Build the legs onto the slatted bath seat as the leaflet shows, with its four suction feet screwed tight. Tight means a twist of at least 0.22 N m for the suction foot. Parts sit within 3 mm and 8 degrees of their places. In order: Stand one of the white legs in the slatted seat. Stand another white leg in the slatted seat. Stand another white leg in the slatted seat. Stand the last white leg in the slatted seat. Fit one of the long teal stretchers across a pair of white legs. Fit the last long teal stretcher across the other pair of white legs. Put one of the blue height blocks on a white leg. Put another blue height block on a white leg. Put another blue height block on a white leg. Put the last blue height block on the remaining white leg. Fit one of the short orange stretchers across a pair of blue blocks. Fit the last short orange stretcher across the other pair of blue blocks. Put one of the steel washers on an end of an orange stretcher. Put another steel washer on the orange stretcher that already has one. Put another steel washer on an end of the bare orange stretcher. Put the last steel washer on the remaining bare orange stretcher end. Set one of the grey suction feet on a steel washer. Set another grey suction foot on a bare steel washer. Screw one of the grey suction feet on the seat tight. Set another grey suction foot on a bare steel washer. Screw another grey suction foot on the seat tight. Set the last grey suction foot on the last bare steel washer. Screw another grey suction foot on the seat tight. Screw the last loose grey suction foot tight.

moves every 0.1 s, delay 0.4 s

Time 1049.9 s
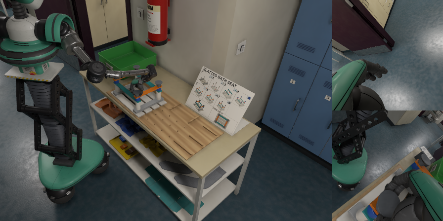C541 R457763599500600501412500547028t515525623i523569624m506567623r490540562l479539556e409697555 L225724700499600499486499401096t515512623i521394624m504394625r487393622l472396602e186630614

R500499502500559499500
R500499501499559499500
R501499501500559499500r499501499l500501499
R501499501500559499500
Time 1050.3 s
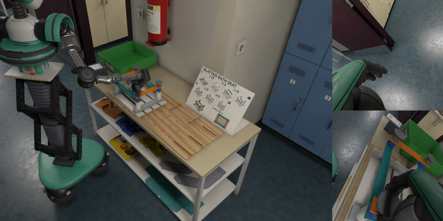C541 R457763598500600500468500595028t515525623i524569625m506567624r491540559l479540553e389704546 L225724699499600499486499401096t515512623i521394624m504394625r487393622l472396602e186630614

R501499501500559499500e457521514
R502499501500558500500r500502499l500501499
R502499500500557500500e477522524
R502499499499557500500e495512515
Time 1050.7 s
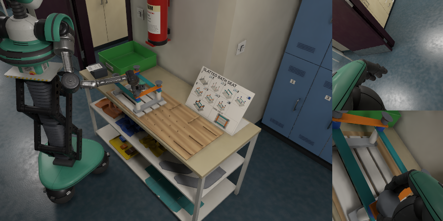C541 R456763599500600500538500592028t515525623i524569625m506567624r490541557l479540552e373708544 L225724700499600499486499401096t515512623i521394624m504394625r487393622l472396602e186630614

R502499499499557500500e512507509
R503498498499558500500e527507509
R503498497499559500500e542504509
R503498496499560501500e550504514
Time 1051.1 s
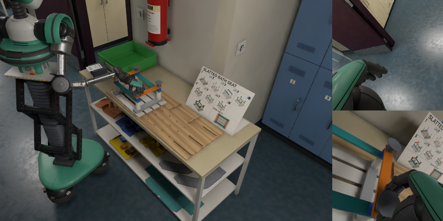C541 R456763599500600501597499526028t515525623i524569625m506567624r490543556l478542551e358717552 L225724700499600499486499401096t515512623i521394624m504394625r487393622l472396602e186629614

R502498495499559501500t501516497i499493499e543512530
R502498496498543501500t500508499i500497500m500498500e527514532
R501498497499521501500t500501500i500501500m500501500
R500498496t500500499i500502500m500502500
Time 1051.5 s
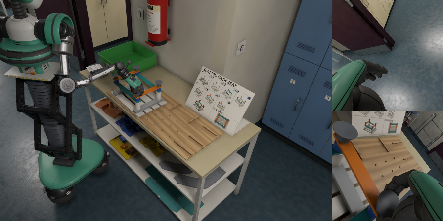C541 R457763599501600502590500457028t515524624i524569625m506566624r490543556l478542551e367719555 L225724700499600499486499401096t515512623i521394624m504394625r487393622l472396602e186630614

Ri500503500m500503500
Rt500501499i500503500m500503500
Rt500501500i500504500m500504500
Rt499499500i500505500m500507501r500498504l500499503
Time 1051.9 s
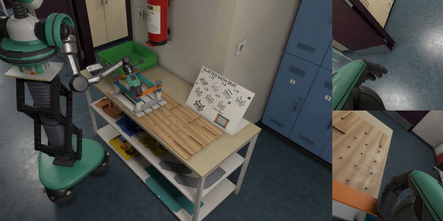C541 R457763599502600501550500414032t515520624i524569625m506566624r490543556l478542551e378724565 L225724700499600499486499401096t515512623i521394624m504394625r487393622l472396602e186630614

Rt499498500m500507501r500499503
Ri500503500m500506501r500498507l501498506
R499499500500499501500r500499504l500499503
R500500500500485501500t499500501r500500504
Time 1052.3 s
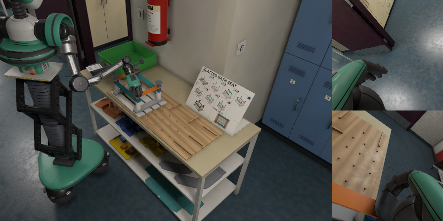C541 R457763598502600500550499413040t516517624i524573625m506571624r490543556l478542551e378724565 L225724700499600499486499401096t515512623i521394624m504394625r487393622l472396602e186630614

R501500500500465500500r500500502l500500502e496473457
R501500499500451500500t500501500r500500502e494459442
R499499499500447501500r500500502
R499499500500446501500r500500502l501500502
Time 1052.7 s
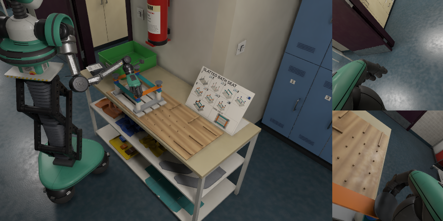C541 R457762598501600500552500414047t515515624i524577625m506577625r490541562l478539556e378723563 L225724700499600499486499401096t515512623i521394624m504394625r487393622l472396602e186630614

R500499501500446500500r500499501
R499500501501446500500r500499501e492461472
R499500500501447500500e495468480
R500500500501450500500e501477488
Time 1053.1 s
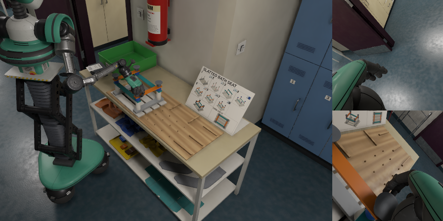C541 R457763598500600500590500456047t515515624i524577625m506578625r490541565l478539558e376711547 L225724700499600499486499401096t515512623i521394624m504394625r487393622l472396602e186630614

R501499500501454500500e506486494
R501499500501457500500e510493499
R501500500501458500500e514498502
R501500501501457500500e514513510
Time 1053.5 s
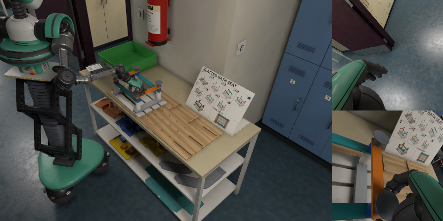C541 R457763599500600499593501538047t515516624i524577625m506578625r490540566l479539559e374693534 L225724700499600499486499401096t515512623i521394624m504394625r487393622l472396602e186630614

R500500501501453500500e513531521
R499500502501449501500e517540531
R499500501501447501500e529530533
R500500501501447501500
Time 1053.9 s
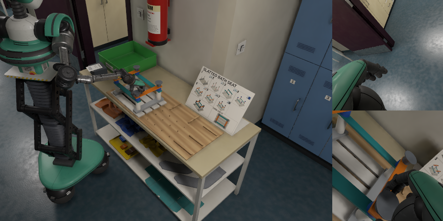C541 R457763599500600499561501580047t515516624i524577625m506578625r490540566l479539559e377691534 L225724700499600499486499401096t515512623i521394624m504394625r487393622l472396602e186629614

R500499500500447501500
R500499499499446501500
R500499499499446501500
R500499500499447500500
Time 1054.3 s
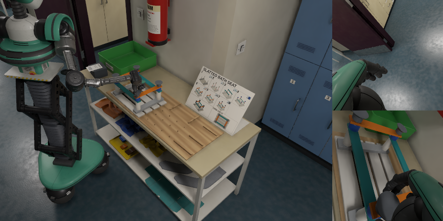C541 R457763599501600500487500599047t515516624i524577625m506578625r490540566l479539559e389704546 L225724700499600499486499401096t515512623i521394624m504394625r487393622l472396602e186629614

R500499500499447500500
R500499500499447501500e533477520
R500500499499462501500
R500500499499482501500
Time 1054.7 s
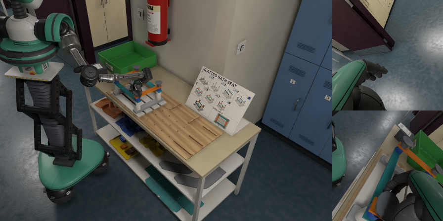C541 R456763599501600501429500570047t515516624i524577625m506578625r490540566l479539559e403699551 L225724700499600499486499401096t515512623i521394624m504394625r487393622l472396602e186629614

hold
hold
R500500499
R501500499t500503500i500498500m500498500
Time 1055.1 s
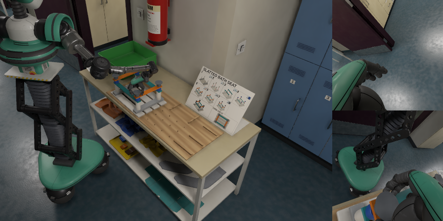C541 R456763599501600501400500510047t515516624i524577625m506578625r490540566l479539559e415692559 L225724700499600499486499401096t515512623i521394624m504394625r487393622l472396602e186630614

Rt500508500i500493500m500492500
Rt500512500i500489500m500489500
Rt500501500i500498500m500498500
Rt500503499r500500499l500500499
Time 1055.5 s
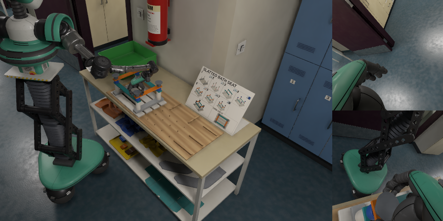C541 R456763599500600500400500506046t515516624i524577625m506578625r490540566l479539559e415691559 L225724700499600499486499401096t515512623i521394624m504394625r487393622l472396602e186630614

Rt501510498i499500500m500501499r500500497l500500497
Rt501518496i499494499m500495498
Rr500500497l501500497
Rt501519495i499492498m500492498r500500497l501501498
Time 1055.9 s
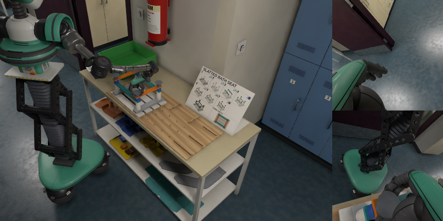C541 R457763599500600500400500506035t515521625i524570625m506570625r490540566l479539559e416691559 L225724700499600499486499401096t515512623i521394624m504394625r487393622l472396602e186630614

Rr500500497l501501498
R498498500500503499500t501517496r500500497l500500498
R498498500500520499500m500495499r500500497l500500498
R498498501500539499500l500500498
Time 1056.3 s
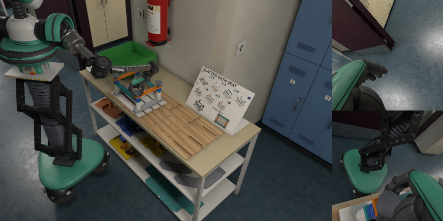C541 R457764599500600500400500506029t515525623i523569625m506568623r490540563l479539556e416691559 L225724700499600499486499401096t515512623i521394624m504394625r487393622l472396602e186630614

R498498501500550499500r500501498l500501498
R498498501500552499500e466515476
R499498501500553500500e460520479
R499499501500553500500r499501499l500501499e454525484
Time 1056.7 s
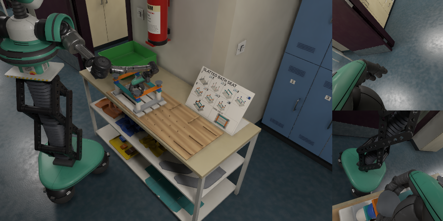C541 R457764599500600500401500516028t515525623i523568624m506567624r490540559l479540554e414692558 L225724700499600499486499401096t515512623i521394624m504394625r487393622l472396602e186630614

R499499502500553499500
R500499502500552499500
R500499502500552499500r500501499
R501499501500553499500
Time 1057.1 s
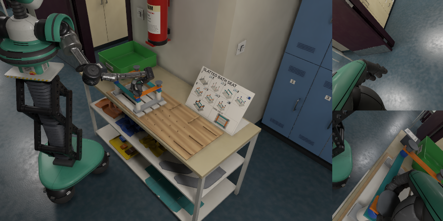C541 R457763598500600500443500582028t515525623i523568624m506567624r491541558l479541552e397702549 L225724699499600499486499401096t515512623i521394624m504394625r487393622l472396602e186630614

R501499501500553499500
R501499501500553499500
R502499501499552500500
R502498501500548500500
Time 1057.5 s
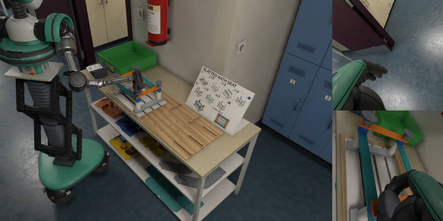C541 R456763598500600500512500599028t515525623i523568624m506567624r490542556l478542551e377709545 L225724700499600499486499401096t515512623i521394624m504394625r487393622l472396602e186630614

R502498500500532499500
hold
hold
hold
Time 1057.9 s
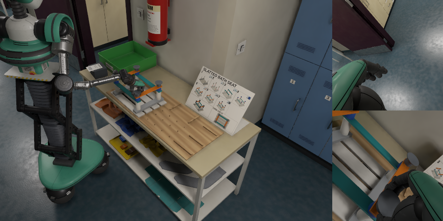C541 R456763599500600500575500566028t516525624i523568624m506567624r490542556l478542551e361715550 L225724700499600499486499401096t515512623i521394624m504394625r487393622l472396602e186630614

R503498499499516501500e502498497
R503498499499529501500e502497497
R503498499500524500500e502498497
hold
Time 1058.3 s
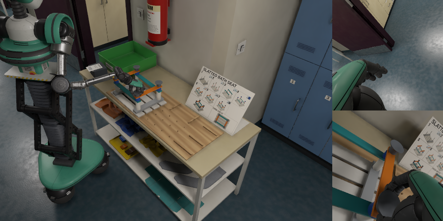C541 R456763599501600501587499550028t515525624i523568624m506567624r490542556l478542551e359717552 L225724700499600499486499401096t515512623i521394624m504394625r487393622l472396602e186630614

hold
hold
R502499498499520501500e506501502
R502499498499541501500e509510513
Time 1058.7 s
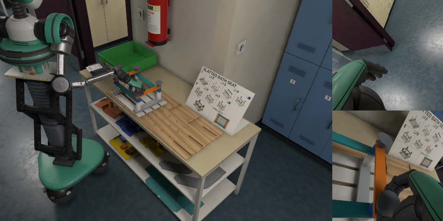C541 R457763599501600501597499525028t515525624i523569624m506567624r490542556l478542551e358716551 L225724700499600499486499401096t515512623i521394624m504394625r487393622l472396602e186629614

R502498497499552501500t502517496i499493499m499494498r500501499e519512515
R502498497499549501500e530507510
R502498496499533500500e526501503
Re514499500
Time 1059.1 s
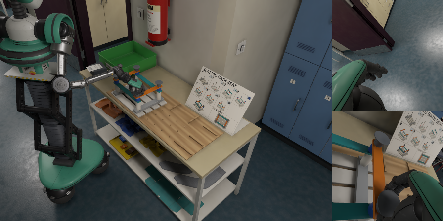C541 R457763599501600501599499515027t515525624i524569624m506567624r490542556l478542551e359717551 L225724700499600499486499401096t515512623i521394624m504394625r487393622l472396602e186629614

hold
Rt505518496
R501498495499503501500
R501498495500514501500e515498501
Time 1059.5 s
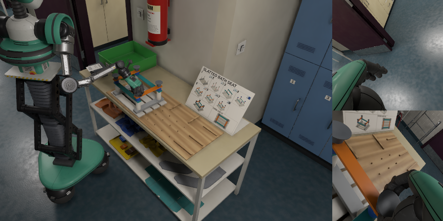C541 R457763599502600501588499453027t513525624i524568625m505566624r490543556l478542551e367720555 L225724700499600499486499401096t515512623i521394624m504394625r487393622l472396602e186630614

R501498495500523501500e526496501
R501498495499519501500e522496501
R501498495499510501500t506518496e511499502
hold
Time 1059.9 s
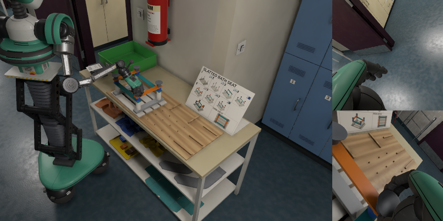C541 R457763599502600501587499451027t514525624i525568625m505566624r490543556l478542551e369720556 L225724700499600499486499401096t515512623i521394624m504394625r487393622l472396602e186630614

hold
R501498495500514501500e510503507
R501498495500524501500t507519495e514508517
R501498495499520501500
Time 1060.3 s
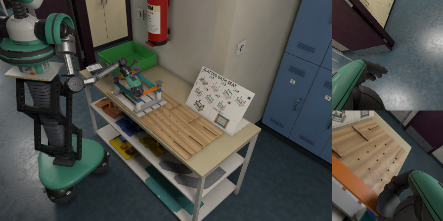C541 R457763599502600500576499435027t513524624i525568625m505566624r490543556l478542551e375719556 L225724700499600499486499401096t515512623i521394624m504394625r487393622l472396602e186629614

R502497496499510501500
Rt509519495i498492498m501498498
hold
hold
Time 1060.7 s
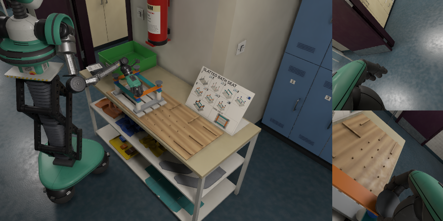C541 R457763599502600501562500421027t513524624i524568625m505565623r490543556l478542551e378721560 L225724700499600499486499401096t515512623i521394624m504394625r487393622l472396602e186630614

Rt505510498i499496499m500498500
Rt499500500i500500501m499500500
Rt500499500i500501500m499501500
Rt501500500i500502500m500502500
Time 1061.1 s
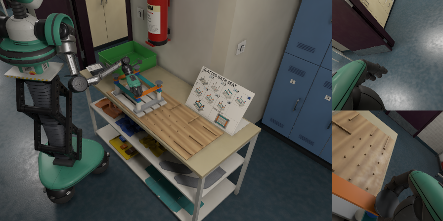C541 R457763598501600500559500419027t513524624i524568625m506565623r490543556l478542551e378721561 L225724700499600499486499401096t515512623i521394624m504394625r487393622l472396602e186630614

Rt501500500i500502500m500503501
Rt501500500i500503500m500503501
Rt503494500i500509500m500511501r500499504l500499503
Rt504488500i500513500m500516501
Rt505487500i499511500m500514501r500498507l501498506
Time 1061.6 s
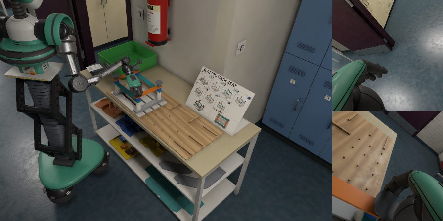C541 R457763598501600500558499418033t511520624i525570625m506566623r490543556l478542551e378721561 L225724700499600499486499401096t515512623i521394624m504394625r487393622l472396602e186630614

Rt502493500l500499503
Rt500499500r500500503l500500503
Rt499502500i500501500m500501500r500500502l500500502
R499495500r500500502
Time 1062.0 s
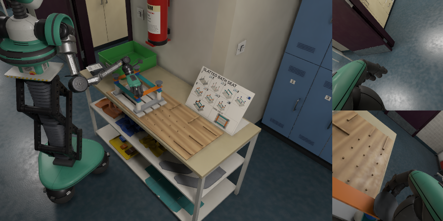C541 R457763598501600500558499418055t514511624i525581625m506580624r490542559l478541554e379721561 L225724700499600499486499401096t515512623i521394624m504394625r487393622l472396602e186630614

R500486500t500501500
R500474499r500500502l500500501
R501462499
R499460501e511495498
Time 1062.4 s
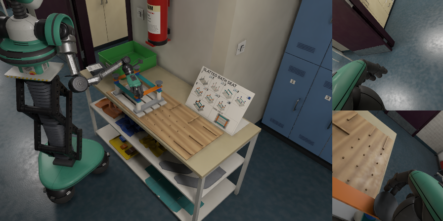C541 R457763598501600500558500418062t515507624i524585625m506585625r490541564l478540558e379721561 L225724700499600499486499401096t515512623i521394624m504394625r487393622l472396602e186630614

R497470506l501499501e507502507
R497479509500500500500e492519531
R496484511e475536563
R493485512e475531568
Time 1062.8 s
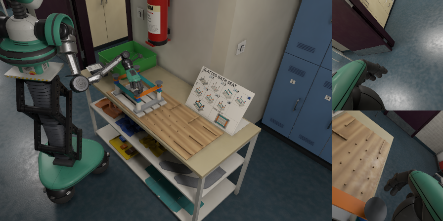C541 R457749598501600500558499418062t515508624i524585625m506585625r490541566l478540559e382720560 L225724700499600499486499401096t515512623i521394624m504394625r487393622l472396602e186630614

R487487522e479521566
R483487533e481513563
R482490535e483507555
R486493528e487502539
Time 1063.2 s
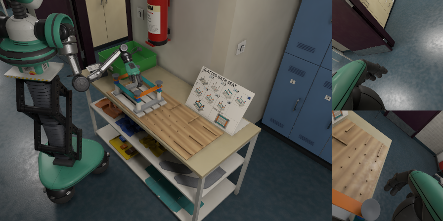C541 R456742601501600501558500418062t515508624i524585625m506585625r490541566l479539560e378727573 L225724700499600499486499401096t515512623i521394624m504394625r487393622l472396602e186629614

R492496516e493500521
Re498499508
hold
hold
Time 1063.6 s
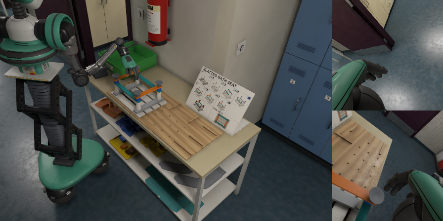C541 R449737613501600500557499418062t515508624i524585625m506585625r490541566l479539560e369734601 L225724700499600499486499401096t515512623i521394624m504394625r487393622l472396602e186630614

R504503498500495500500t500499500i500501500m500502500
R507505497500490500500
R510508494500485500500
R512509492500482500500
